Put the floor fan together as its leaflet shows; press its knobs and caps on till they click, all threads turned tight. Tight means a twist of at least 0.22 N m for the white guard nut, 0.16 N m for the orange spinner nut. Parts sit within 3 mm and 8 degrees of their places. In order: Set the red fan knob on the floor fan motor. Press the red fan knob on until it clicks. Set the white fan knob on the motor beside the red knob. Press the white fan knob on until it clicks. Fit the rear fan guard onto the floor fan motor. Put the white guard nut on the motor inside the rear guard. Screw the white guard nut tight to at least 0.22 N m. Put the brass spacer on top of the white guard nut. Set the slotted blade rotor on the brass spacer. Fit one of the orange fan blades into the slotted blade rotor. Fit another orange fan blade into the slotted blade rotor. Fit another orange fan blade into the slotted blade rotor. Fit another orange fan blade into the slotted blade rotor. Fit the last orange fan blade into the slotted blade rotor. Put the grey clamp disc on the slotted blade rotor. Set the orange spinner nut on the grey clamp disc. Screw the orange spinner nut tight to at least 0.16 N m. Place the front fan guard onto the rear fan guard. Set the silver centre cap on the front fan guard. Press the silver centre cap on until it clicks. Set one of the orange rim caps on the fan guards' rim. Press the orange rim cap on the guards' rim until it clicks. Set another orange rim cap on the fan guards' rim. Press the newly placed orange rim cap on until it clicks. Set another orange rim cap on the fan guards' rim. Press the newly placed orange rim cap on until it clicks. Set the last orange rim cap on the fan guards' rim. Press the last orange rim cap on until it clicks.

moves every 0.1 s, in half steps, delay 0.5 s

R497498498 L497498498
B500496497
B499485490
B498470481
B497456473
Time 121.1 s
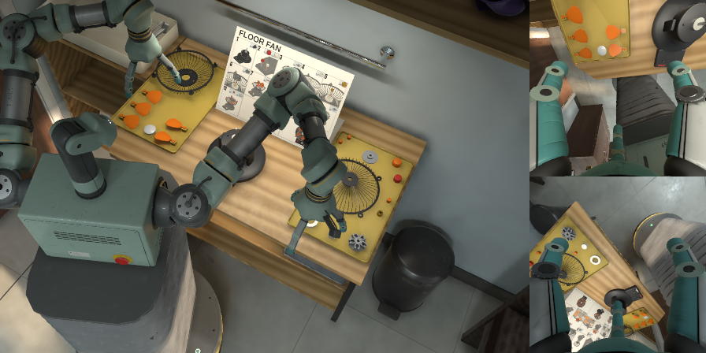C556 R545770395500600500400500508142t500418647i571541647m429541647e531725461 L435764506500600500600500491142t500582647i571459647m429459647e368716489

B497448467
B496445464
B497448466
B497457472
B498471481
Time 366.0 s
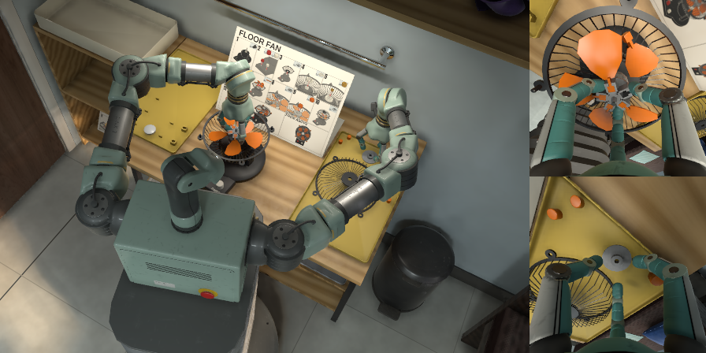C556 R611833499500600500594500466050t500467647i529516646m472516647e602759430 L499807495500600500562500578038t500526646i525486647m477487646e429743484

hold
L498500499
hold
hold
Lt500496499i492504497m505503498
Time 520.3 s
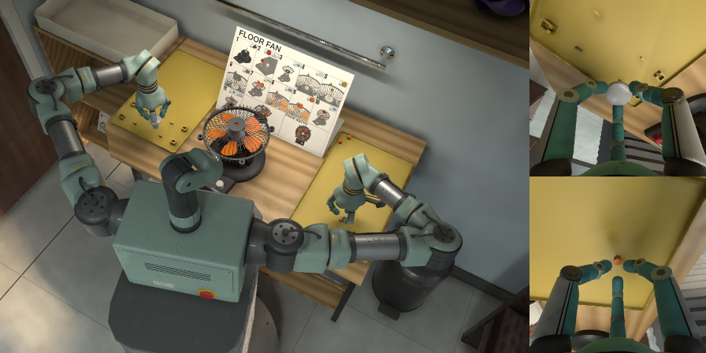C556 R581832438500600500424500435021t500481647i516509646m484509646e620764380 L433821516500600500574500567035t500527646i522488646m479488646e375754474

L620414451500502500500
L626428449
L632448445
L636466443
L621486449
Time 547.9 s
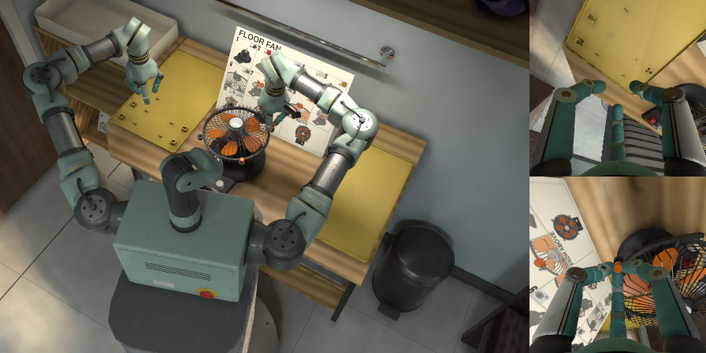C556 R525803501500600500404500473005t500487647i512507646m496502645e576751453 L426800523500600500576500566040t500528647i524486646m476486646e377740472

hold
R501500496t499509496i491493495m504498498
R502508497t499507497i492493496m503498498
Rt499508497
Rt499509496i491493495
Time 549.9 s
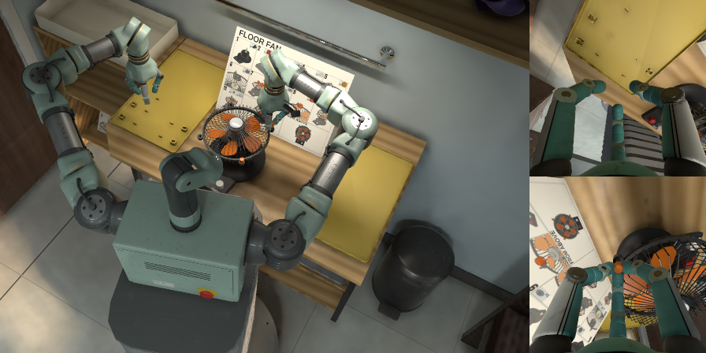C556 R524802501500600500404500473005t500488646i512508646m496503645e576750453 L426800523500600500576500566040t500528647i524486646m476486646e377740472

R498496496
R498492496
R501490496
R504492495
R504502495
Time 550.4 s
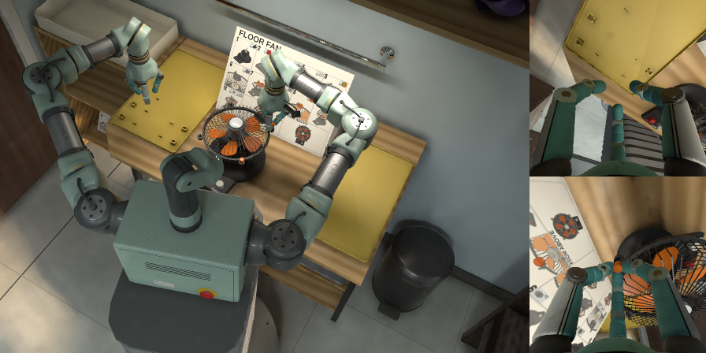C556 R524803501499600500404499473005t500487646i512507646m496502645e576751453 L426800523500600500576500566040t500528647i524486646m476486646e377740472

R504508495t499507497i492493496m503498498
R502510497t499507497
Rt499508496i491492495m504497497
Rt499510495i490492494
Rt499511495i489491493m505497497
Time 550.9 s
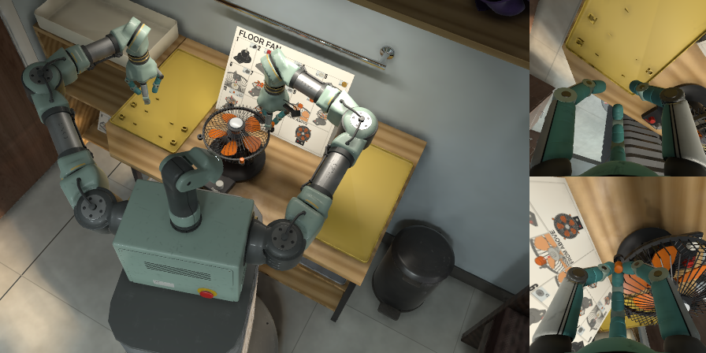C556 R524802501500600500404500473005t500488646i512508646m496503646e576750453 L426800523500600500575500566040t500528647i524486646m476486646e377740472

Rt499511495
Rt499511495
R500496497t499510494
R500490497
R497490498
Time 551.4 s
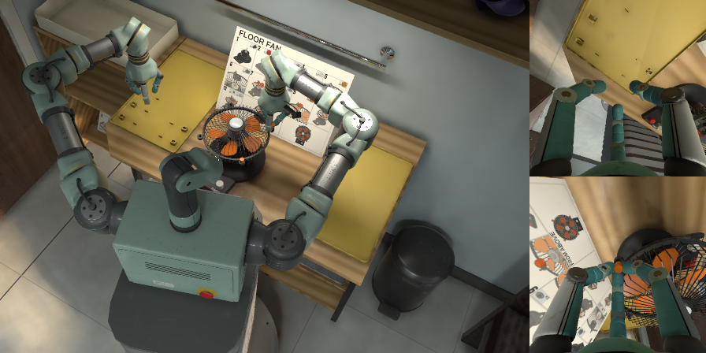C556 R525803501500600500404500473005t500488647i512508646m496503645e577751453 L426800523500600500576500566040t500528647i524486646m476486646e377740472

R494492495t499509496i490492494m503498498
R494500495t499507497i492493496m502498499
R496508495i492493495m503498498
Rt499510495i490493494
R500510497t499511495i489493494m505497498
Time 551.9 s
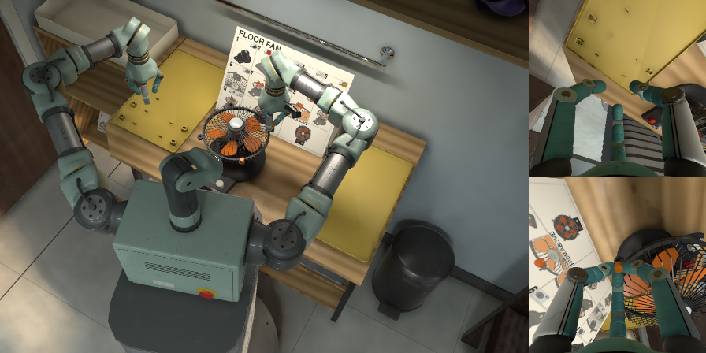C556 R525803501500600500404500473005t500488646i512508646m496503645e577751453 L426800523500600500576500566040t500528647i524486646m476486646e377740472

Rt499512494m505498497
Rt499512494
Rt499512494i488494493
R495500496t499512494m503498498
R495496496
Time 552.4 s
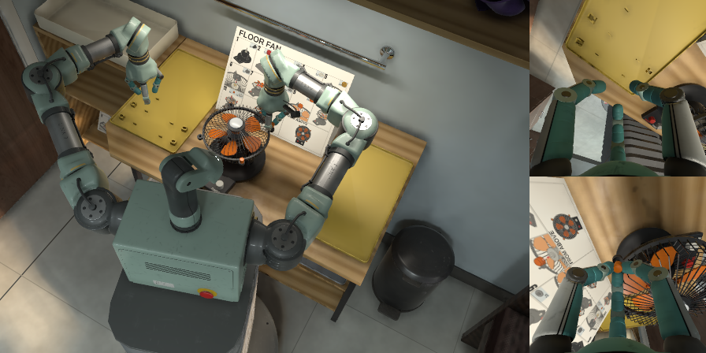C556 R524803500500600500404500473005t500487647i512507646m496502645e576750453 L426800523500600500576500566040t500528647i524486646m476486646e377740472

R497490498
R498488499
R500490500
R500502500
R503510500t499509496i491492495
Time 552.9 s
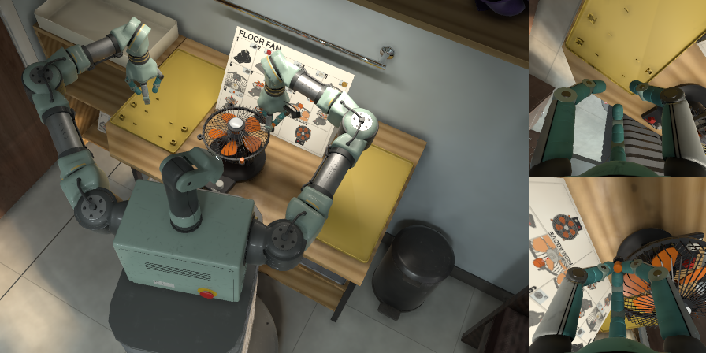C556 R525804501500600500404500473005t500487647i512506646m496502645e576751453 L426800523500600500576500566040t500528647i524486646m476486646e377740472

Rt499508496i493492495m503498498
R501510498t499509496i491492495m504498498
Rt499510495i490492494m505497498
Rt499511494i489492493m505497497
Rt499511494
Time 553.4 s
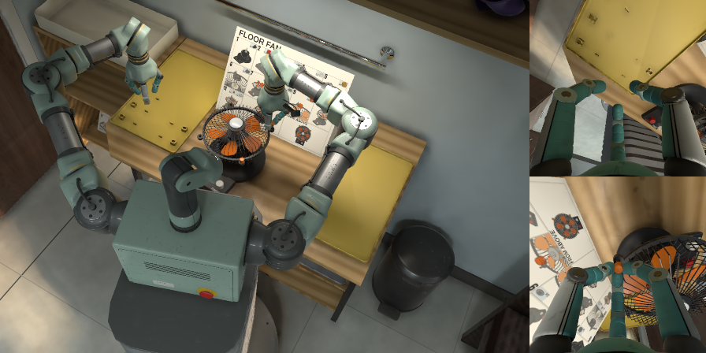C556 R524802501500600500404500473005t500488646i511509646m495503645e576750453 L426800523500600500575500566040t500528647i524486646m476486646e377740472

R500502497t499511494
R500496497t499511495m504498498
R500490497
R498490493
R497492490
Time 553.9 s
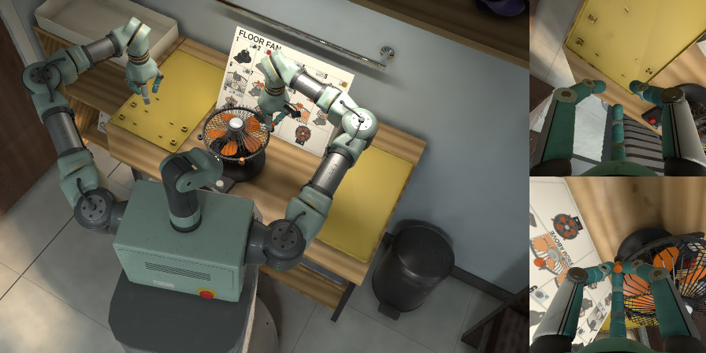C556 R525803501500600500404500473005t500488647i512507646m496502645e576751453 L426800523500600500576500566040t500528647i524486646m476486646e377740472

R499502492t499508496i493493496m503498498
R499508494t499508496
R501510496t499509496i491492495m504498498
Rt499510495i490492494m505497497
R500508497t499511494
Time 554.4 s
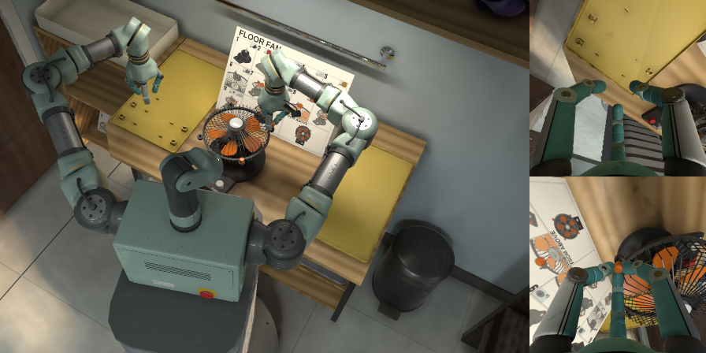C556 R524803501500600500404500473005t500488647i511508645m496503645e576750453 L426800523500600500576500566040t500528647i524486646m476486646e377740472

Rt499511494
Rt499511494i489492493
R497502498t499511495
R497494498
R497488498
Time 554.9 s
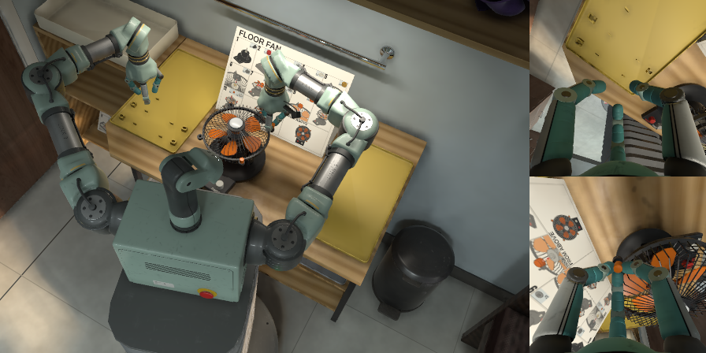C556 R525803500500600500404500473005t500487647i512507646m496502645e577751453 L426800523500600500575500566040t500528647i524486646m476486646e377740472

hold
R500490497
Rt499509495i491492495m503498498
Rt499508496i492493496m502499499
Ri493493496
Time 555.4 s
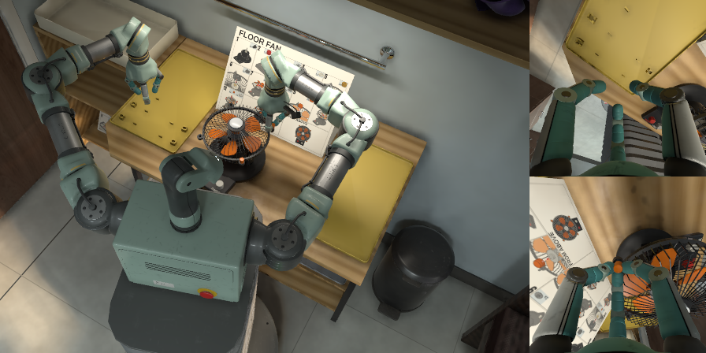C556 R525803500500600500404500473005t500487647i512507646m496502645e577751453 L426800523500600500576500566040t500528647i524486646m476486646e377740472

R501498498
R503498500500500507500i492492495
R504498501498500513500
R506498502497500518500
R506500502497500518500
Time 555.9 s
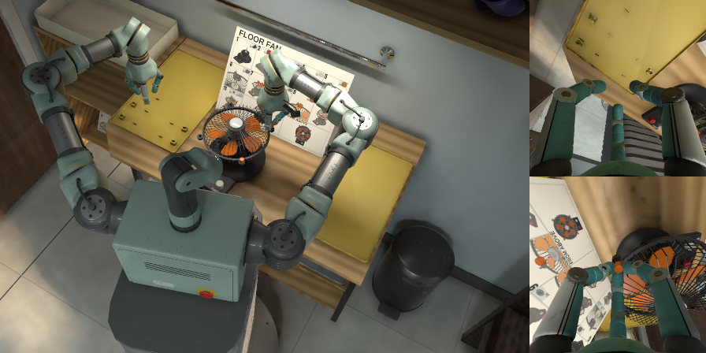C556 R524802500500600500404500473005t500488646i512508646m496503645e576750453 L426800523500600500575500566040t500528647i524486646m476486646e377740472

R506504499
R502506497
R500508497
R500506497
R500504497
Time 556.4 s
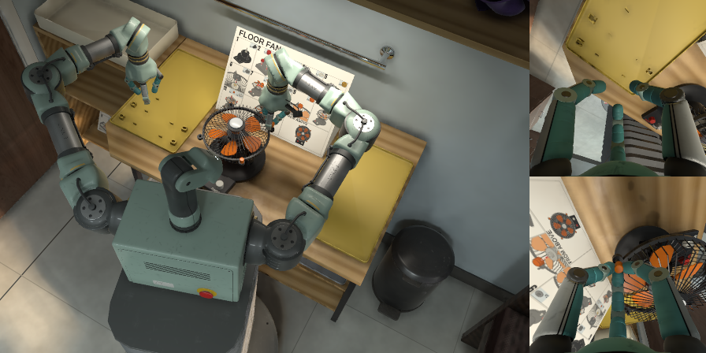C556 R524802501494600499404494473005t500488646i512508646m496503645e578751452 L426800523500600500576500566040t500528647i524486646m476486646e377740472

hold
hold
hold
Rt500504498i496496498m501499499
Rt500499500i499500500m501500500
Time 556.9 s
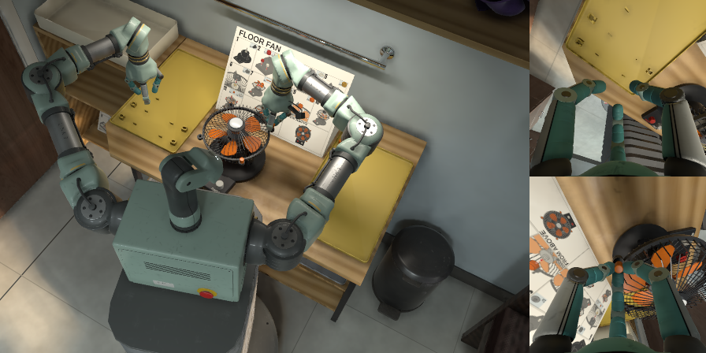C556 R525804501489599498404489474005t500488646i512508646m496503645e580754451 L426800523500600500576500566040t500528647i524486646m476486646e377740472

R501498498t500498500i501501500m499501500
Rt500498500i503501500m497502500
Rt500497500i504502500m496502500
hold
Ri503502500
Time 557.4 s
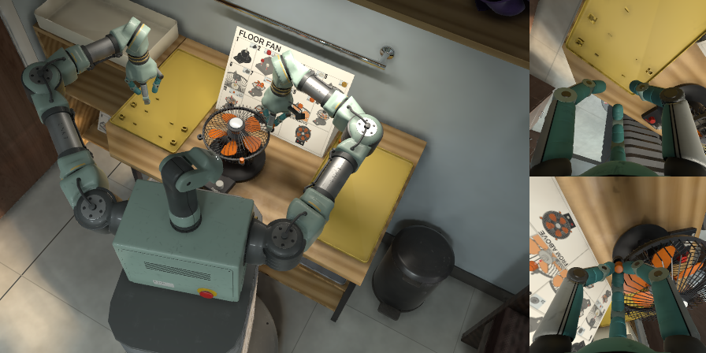C556 R525804501489599498404489474006t500488647i512508646m495503645e580754451 L426800523500600500576500566040t500528647i524486646m476486646e377740472

Rm499501500
R502496494
R507496490i501501500
R508490489501500496500
R504480491501500491500i498500500
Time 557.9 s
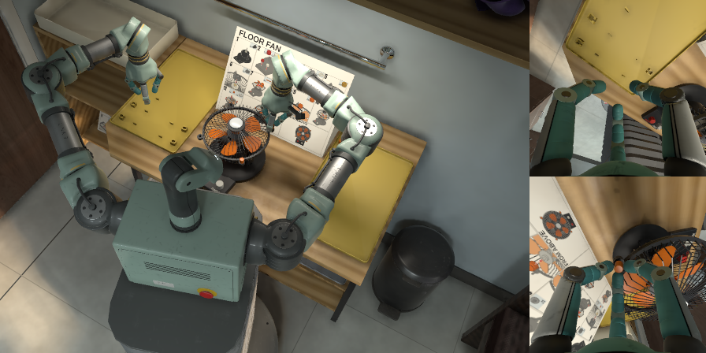C556 R525804501489599498404489473013t500484647i516510646m492505645e580754451 L426800523500600500576500566040t500528647i524486646m476486646e377740472

R499476494503500485500t500506500i497497500m498500501
R494480495503500482500
R492488497503500485500t500506500i497497500
Rt500506499i496497500
R500498497t500506500
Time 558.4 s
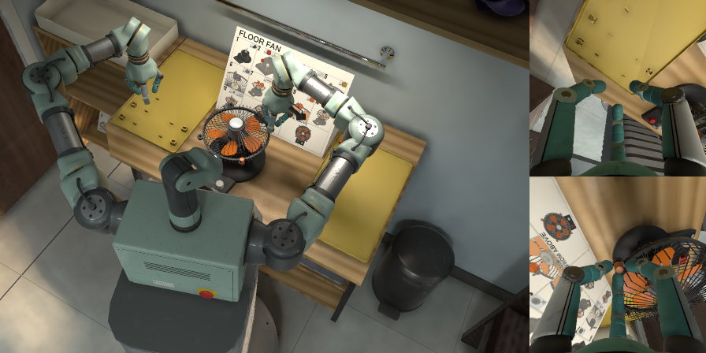C556 R526804500489599498404489474017t500483647i518511646m491506646e581754451 L426800523500600500576500566040t500528647i524486646m476486646e377740472

R501502498t500505500i496498500
R502508497t500503500i496498500
R501518498i496498500
R500524497t500501500i496497500
R500530497i495497500
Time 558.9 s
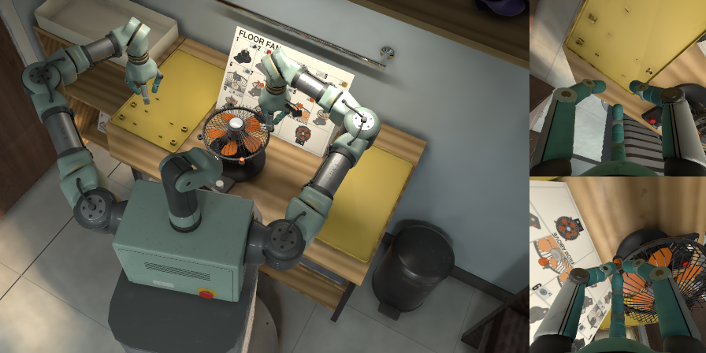C556 R525801499500600500404500473009t500490647i514508646m489506647e577749452 L426800523500600500576500566040t500528647i524486646m476486646e377740472

R499532494
Rt500501499i497498498m502499499
R498532496t500504498i493496496m506497497
Rt500508496i489493493m510495495
Rt500509496i488492493m510494494
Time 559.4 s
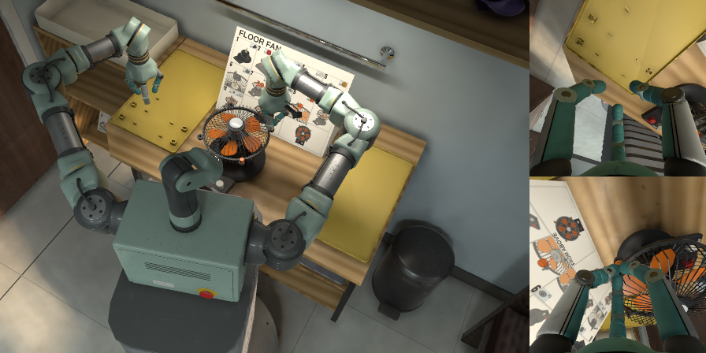C556 R525802500500600501404500474003t500495647i509506647m489506647e577750452 L426800523500600500576500566040t500528647i524486646m476486646e377740472

hold
R498510496
R498474496
R517454493499490502500t500506497i490493494m506496496
R554452490502472504500t500498499i498497497m500499499
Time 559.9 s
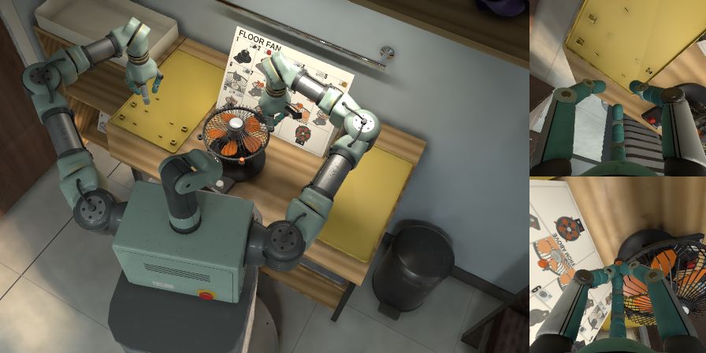C556 R526803500500600502404500474000t500496646i509506647m492505645e578750452 L426800523500600500576500566040t500528647i524486646m476486646e377740472

R596484483506452509500t500488501i507503500m494503501
R624528479507438510500t500486501i509504501m492505502
R639558480509432511500i508505501
R642572482512432511500
R641572484515432511500m498501500
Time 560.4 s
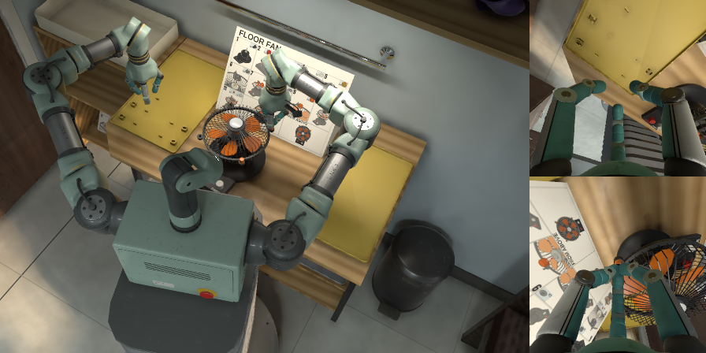C556 R526800500500600500404500472000t500496646i507505646m492505645e577748452 L426800523500600500576500566040t500528647i524486646m476486646e377740472

R637572481516432509500
R633570490518430506500
R627570509518430506500
R610568543519430504500
R584566578519432504500
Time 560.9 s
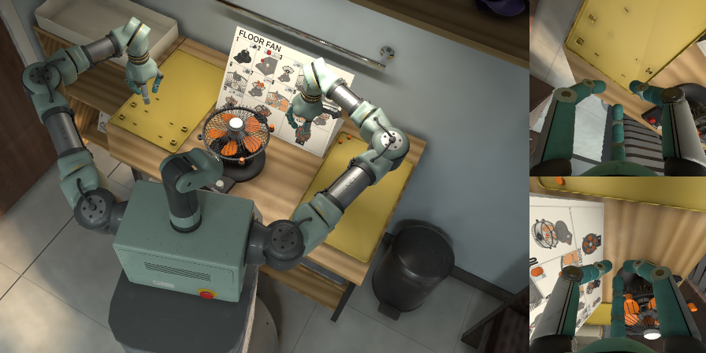C556 R551805497492600504425496434020t500482647i515509647m485509647e596752437 L426800523500600500576500566040t500528647i524486646m476486646e377740472

R552558592520440503500
R530548578516454502500
R515532551512470501500
R507518527507482500500
R502508511
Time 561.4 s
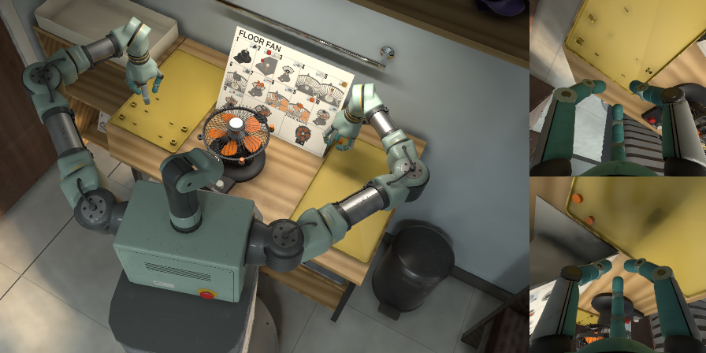C556 R580821497482598509468503405022t500481647i516510647m484510646e607761423 L426800523500600500575500566040t500528647i524486646m476486646e377740472

hold
hold
R498498499
hold
hold
